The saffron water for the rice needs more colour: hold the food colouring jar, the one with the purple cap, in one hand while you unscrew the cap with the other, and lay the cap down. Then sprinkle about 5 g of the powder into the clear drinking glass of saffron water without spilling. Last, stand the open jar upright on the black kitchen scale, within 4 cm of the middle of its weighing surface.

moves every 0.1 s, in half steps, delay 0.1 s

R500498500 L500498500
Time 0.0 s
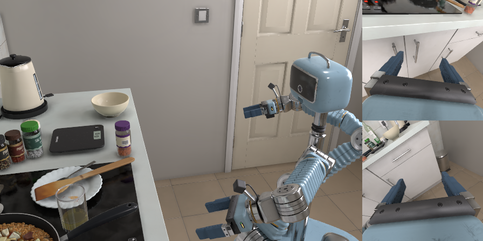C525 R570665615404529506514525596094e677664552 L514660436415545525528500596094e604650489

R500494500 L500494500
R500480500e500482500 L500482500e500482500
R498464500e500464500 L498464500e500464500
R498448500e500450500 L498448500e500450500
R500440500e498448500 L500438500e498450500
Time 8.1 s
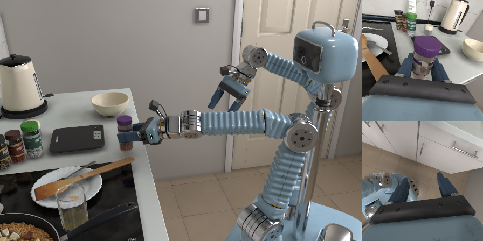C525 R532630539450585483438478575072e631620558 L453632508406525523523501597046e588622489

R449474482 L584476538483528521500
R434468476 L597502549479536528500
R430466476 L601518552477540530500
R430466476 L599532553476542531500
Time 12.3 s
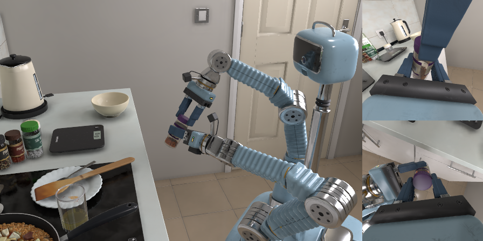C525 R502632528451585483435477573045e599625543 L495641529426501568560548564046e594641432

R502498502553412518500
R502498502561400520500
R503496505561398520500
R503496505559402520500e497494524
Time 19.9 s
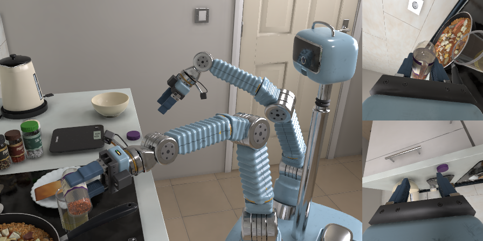C525 R481633558433574494509500400069e590627548 L442612405423507437490597524046e551620489

R577486604500516498500
R577486602502516500500 L502496500
R575488603502518500500
R577488604500516498500
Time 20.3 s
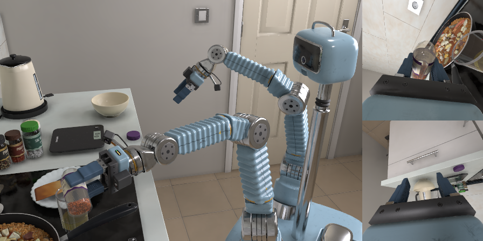C525 R497631580433574501497500400069e603622553 L442612405423507437490597524046e551620489

R575486601500516498500
R569486594500514498500
R553490572502512500500
R538492550500510500500
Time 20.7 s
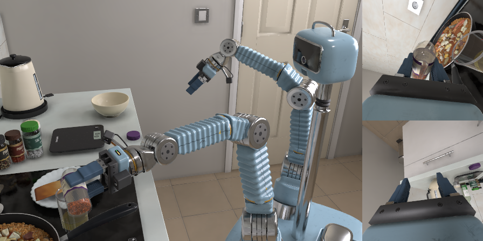C525 R509629597433574507489500401069e612620559 L442612405423507437490597524046e550620489

R521494523
R510496510
hold
hold
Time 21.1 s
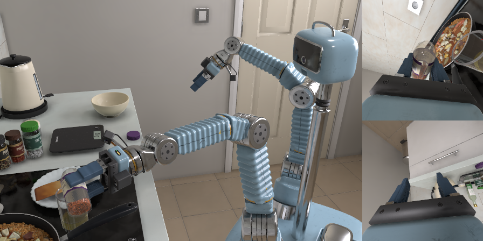C525 R513629603434574510485499401069e615619561 L442612405423507437490597524046e551620489

hold
hold
hold
L504494501
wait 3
L502496502494500499500
L502496502489500495500
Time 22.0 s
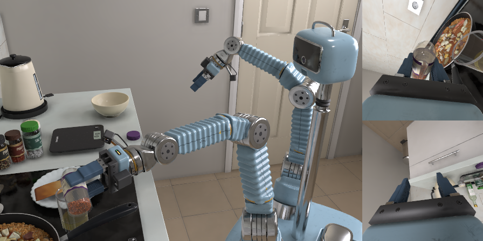C525 R513629603434574510485500401069e615619561 L442612405423507437490597524046e551620489

L499496504478500491500
L497496505468500487500
L494498507461500483500
L496496509459500482500
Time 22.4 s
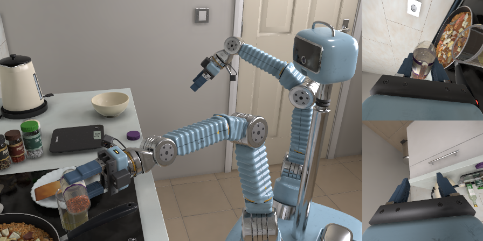C525 R513629603434574510485500401069e615619561 L441612406423503436495599511046e549621491

L498498508459500482500
L498496508461500483500
L498498508461500481500
L498498508463500483500
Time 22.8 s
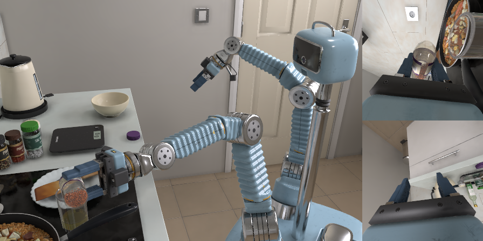C525 R513629603434574510485500401069e615619561 L440612407423495437507598484046e547622495

L501498506470500487500e481510522
L501498504479500491500
hold
hold
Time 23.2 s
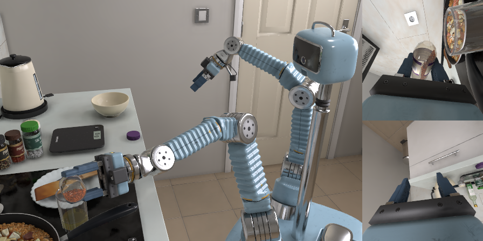C525 R513629603434574510485500401069e615619561 L439613408422490438516592464046e544623499

hold
hold
hold
hold
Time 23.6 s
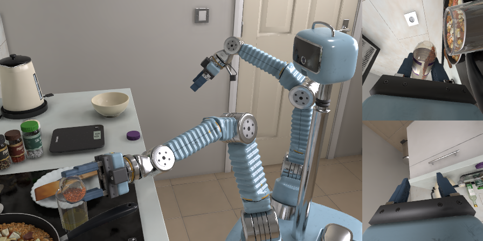C525 R513629603434574510485500401069e615619561 L439613408422490438517591463046e544623499

L502496502493500496500
L501496504483500492500
L500496510470500487500e489506514
L497494512464500486500e491504512
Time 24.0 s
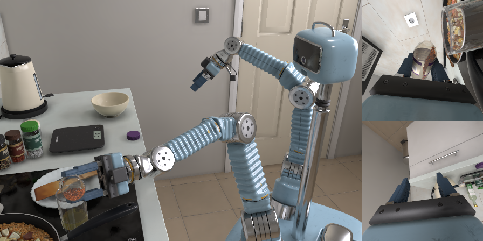C525 R513629603434574510485500401069e615619561 L439613409422488439520588457046e543624499

L497490514461500483500e494502507
L497488514461500483500e500500500
L497488514464500486500e505498497
L498488510474500490500e506496493
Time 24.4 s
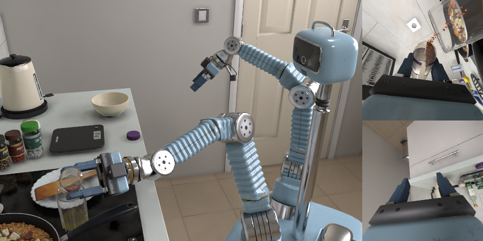C525 R513629603434574510485500401069e615619561 L438612411420483442528574439046e542624501

Le503498495
L502494502495500497500
L504496501
L504496501502500500500
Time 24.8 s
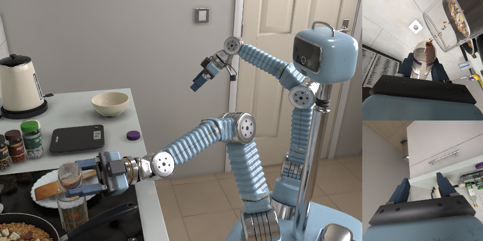C525 R513629603434574510485500401069e615619561 L437611412419480445532564430046e543624500

L505500495511500507500e508496494
L506502491524500512500
L509504486541500520500
L512504484552500524500
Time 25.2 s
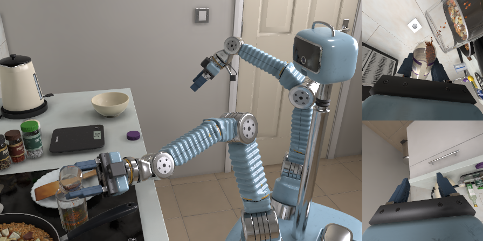C525 R513629603434574510485500401069e615619561 L438612411420482443529572437046e544623499

L510502484548500521500
L509498488537500517500
L505494495522500509500
L504494499
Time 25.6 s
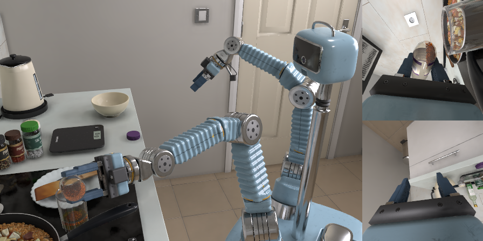C525 R513629603434574510485500401069e615619561 L439613408422489438518590461046e546622496

hold
hold
hold
hold
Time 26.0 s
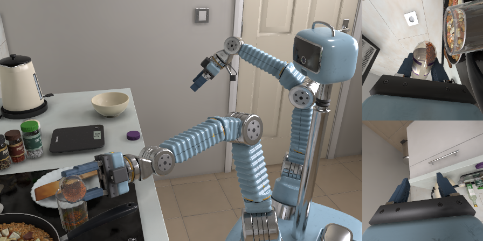C525 R513629603434574510485500401069e615619561 L439613408422490438517591463046e547622495

hold
hold
hold
hold
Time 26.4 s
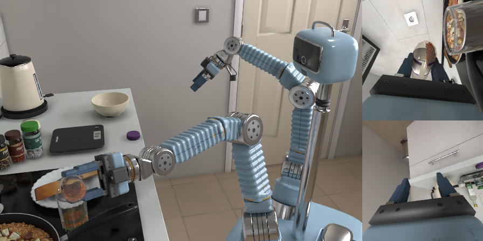C525 R513629603434574510485500401069e615619561 L439613408422490438517591463046e547622495

hold
L502496502492500498500
L501498504483500494500
L498498508472500489500
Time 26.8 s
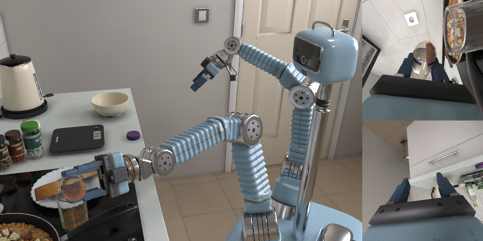C525 R513629603434574510485500401069e615619561 L439613408422489438518590461046e547622495

L497496512467500484500
L496492516461500483500
L496488516461500483500
L497488512466500486500e500500498
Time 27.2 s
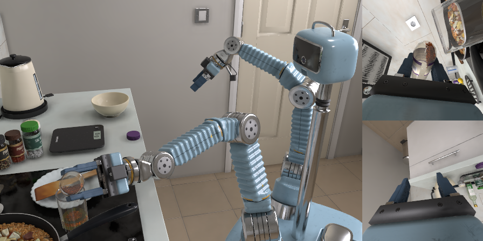C525 R513629603434574510485500401069e615619561 L438612411421483442527577442046e545623497

L500488508478500491500e509496490
L504494499498500500500e514494485
L505500495519500508500
L509504488539500517500
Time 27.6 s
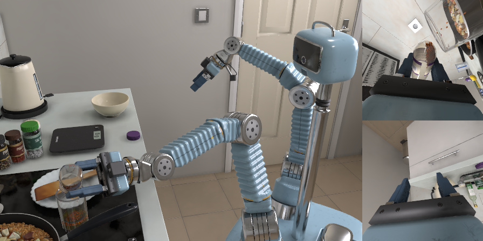C525 R513629603434574510485500401069e615619561 L438612411420481443530569434046e546622496

L510504484550500522500
L510500484546500521500
L507498489535500516500
L505496495520500511500
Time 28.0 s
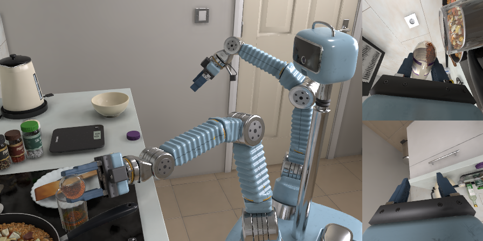C525 R513629603434574510485500401069e615619561 L439613409422487439521587455046e548621494

L504494499
hold
hold
hold
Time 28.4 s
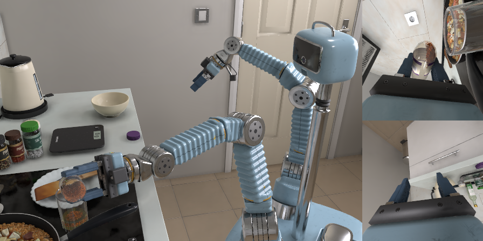C525 R513629603434574510485500401069e615619561 L439613408422489438517591463046e548621494

hold
hold
L504496499507500504500
L505496497517500508500
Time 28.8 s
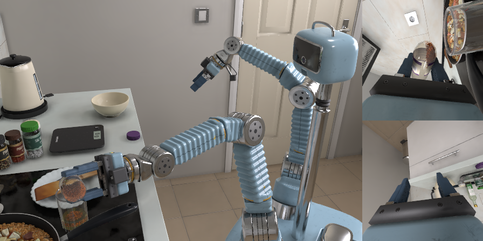C525 R513629603434574510485500401069e615619561 L439613408422489438517591463046e548621494

L506494493533500516500
L505492495548500521500
L502490509558500524500
L497490532563502523500
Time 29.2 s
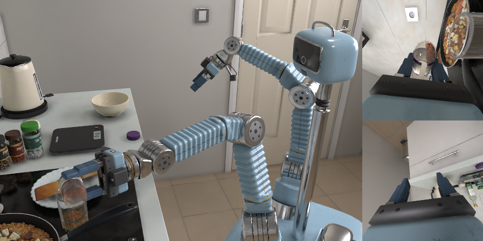C525 R513629603434574510485500401069e615619561 L440612407423496436506599487046e548621493

L486488560563504519500
L479486581564504517500
L473484598564506515500e475516546
L471486606562506514500e488510526
